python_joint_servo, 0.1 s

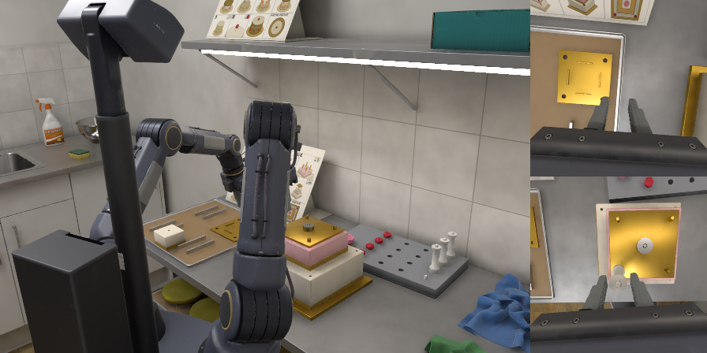R joints -46 34 -21 82 -14 69 47, 493 -31 244, 17 -5 -98, -26 -97 1, 36. L joints -14 50 -22 60 2 58 -21, 666 197 141, 24 -8 -97, -33 -94 0, 30. Torso joints 531. Base. Camera -573 -590 749, 82 47 -33, 48 -87 -3
right.servo_j([-0.806, 0.592, -0.363, 1.429, -0.253, 1.200, 0.822])
right.gripper.move(0.036)
left.servo_j([-0.242, 0.881, -0.388, 1.043, 0.040, 1.004, -0.371])
left.gripper.move(0.030)
torso.move(0.531)
base.move(0.000, 0.000, 0.000)

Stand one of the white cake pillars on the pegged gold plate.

right.servo_j([-0.805, 0.590, -0.363, 1.433, -0.252, 1.194, 0.822])
right.gripper.move(0.042)
left.servo_j([-0.243, 0.879, -0.389, 1.045, 0.040, 1.004, -0.371])
